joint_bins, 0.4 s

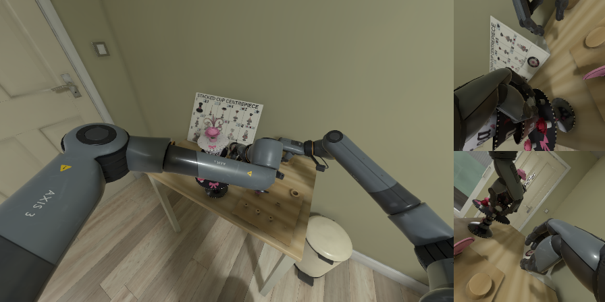R joints 18 60 -7 97 117 -54 -56, 607 -256 866, 29 49 -82, 42 71 57, 31, tips 17 23 123, 26 70 124, 6 70 125, -13 40 66. L joints 96 21 -91 99 50 -97 74, 553 -81 885, 17 54 -83, -97 25 -3, 20, tips 17 -27 123, 25 -63 125, 6 -64 124, -14 -42 56. Torso joints 531. Base. Head -6 39. Camera 136 -10 1298, 78 -9 -62, -11 -99 0

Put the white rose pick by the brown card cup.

128 128 128 128 128 128 128 83 128 128 128 128 128 128 128 128 128 128 128 128 127 128 127 128 127 129 128 15 128 128 128 128 128 128 128 128 128 128 128 128 128 128 128 128 128 128
